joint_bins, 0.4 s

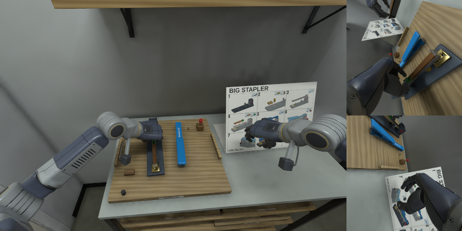R joints 72 93 -95 106 78 -42 -19, 519 -273 151, 32 -26 -91, 63 78 0, 36, tips 15 21 124, 24 72 125, 6 73 125, -10 41 66, -21 39 60. L joints 53 55 -77 101 59 -61 -45, 538 134 96, 46 12 -88, -27 96 -1, 11, tips 15 -29 124, 15 -65 125, 6 -44 69, -10 -41 61, -22 -39 57. Torso joints 562. Base. Camera 117 7 611, 75 8 -66, 10 -100 0

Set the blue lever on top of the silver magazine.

98 123 128 117 151 127 102 122 128 128 128 128 128 128 128 128 128 128 128 128 128 128 128 147 138 138 141 133 111 149 30 128 128 128 128 128 128 128 128 130 128 128 130 129 129 129 127 128 128 128
